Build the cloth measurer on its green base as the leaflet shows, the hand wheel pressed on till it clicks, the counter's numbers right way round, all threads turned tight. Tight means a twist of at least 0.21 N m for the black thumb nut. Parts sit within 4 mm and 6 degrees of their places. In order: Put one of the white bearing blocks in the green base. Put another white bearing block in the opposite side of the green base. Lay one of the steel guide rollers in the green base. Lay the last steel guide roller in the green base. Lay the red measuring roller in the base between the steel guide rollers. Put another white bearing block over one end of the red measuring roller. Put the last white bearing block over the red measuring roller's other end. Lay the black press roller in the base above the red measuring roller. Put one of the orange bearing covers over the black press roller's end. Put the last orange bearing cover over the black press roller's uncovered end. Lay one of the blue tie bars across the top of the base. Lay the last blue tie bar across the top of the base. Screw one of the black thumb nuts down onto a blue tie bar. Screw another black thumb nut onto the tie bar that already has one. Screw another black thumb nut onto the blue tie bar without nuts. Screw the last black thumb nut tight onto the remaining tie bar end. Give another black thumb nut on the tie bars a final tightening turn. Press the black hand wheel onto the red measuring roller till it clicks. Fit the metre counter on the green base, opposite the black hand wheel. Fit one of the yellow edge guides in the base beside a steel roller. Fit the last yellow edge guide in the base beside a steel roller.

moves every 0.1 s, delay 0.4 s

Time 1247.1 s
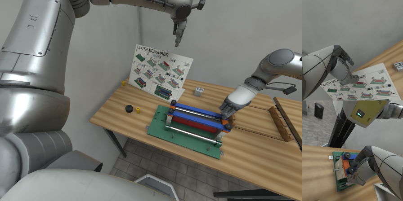C548 R584601316501600500413501451017t515527634i516573635m507547580r489543571e640537254 L533551402500600500465500406024t514477634i516421636m507453580r489457571e442498338

Ri500501500
Rt501511497i502487496m500500499r500500499
Rt503526490i505471489m500500497r500500497
Rt505539482i508459480
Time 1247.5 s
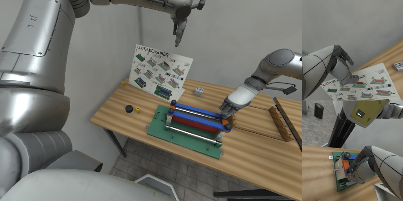C548 R584601316501600500413501451012t515531635i516571636m507547580r489543571e640537254 L533551402500600500465500406024t514477634i516421636m507453580r489457571e442498338

Rt505539481i507459479m500500497r500500497
R499499499500505500500t505539481m500500497r500500497
R499499499500513500500t505539481m500500497r500500497
R499499499500517500500t505539481m500500497r500500497
R499499499500517500500t505539481m500500497r500501497e504496489
R499499499500511500500t505539481m500500497r500501497
